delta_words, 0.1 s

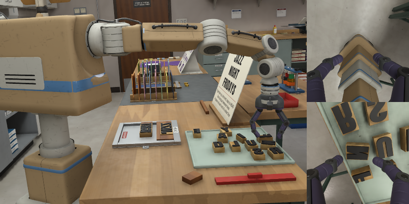R 380 411 1069, 0 100 0, -94 0 35, 55, tips 0 -36 146, 0 35 146. L -536 350 1507, -1 100 1, 93 0 37, 56, tips 0 37 146, 0 -36 147. Base. Camera 467, -1 25 97, 100 6 0

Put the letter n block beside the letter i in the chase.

R right 1 down 20 near 2 tipaway 0 open 1t500500500i500500500 L right 0 tipaway 0 open 1t500500500i500500500
